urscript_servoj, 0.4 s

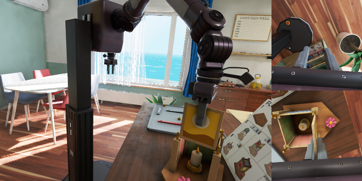R joints 45 126 -121 74 -24 40 -46, -83 -734 233, 0 0 -100, -98 -20 0, 3. L joints 84 69 -105 135 -77 -16 66, 298 235 217, 0 0 -100, 100 1 0, 36. Torso joints 942. Base. Camera -528 -886 422, 70 67 -25, 70 -71 7
servoj([0.7891, 2.1957, -2.1103, 1.2851, -0.4214, 0.6927, -0.8019]) # right
rq_move(247) # right
servoj([1.4719, 1.1973, -1.8271, 2.3642, -1.3434, -0.2758, 1.1474]) # left
rq_move(171) # left
set_torso([0.942])
set_base([0.000, 0.000, 0.0000])

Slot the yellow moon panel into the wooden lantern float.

servoj([0.8164, 2.1756, -2.1413, 1.2714, -0.4096, 0.6815, -0.7963]) # right
rq_move(255) # right
set_base([0.000, 0.000, 0.0002])
